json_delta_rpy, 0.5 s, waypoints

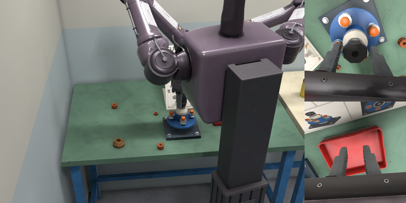R 357 -196 112, 0 0 -100, -38 -92 0, 27. L 299 60 145, -1 0 -100, -73 68 1, 50. Base. Camera -929 546 1047, 79 -23 -56, -29 -96 -2

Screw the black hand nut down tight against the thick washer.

{"left": {"position": {"x": -0.5, "y": 0.5, "z": -0.1}, "rotation": {"roll": 0.1, "pitch": -0.2, "yaw": 58.3}}, "base": {"forward": -0.1, "left": 0.1, "turn_left": 0.0}}
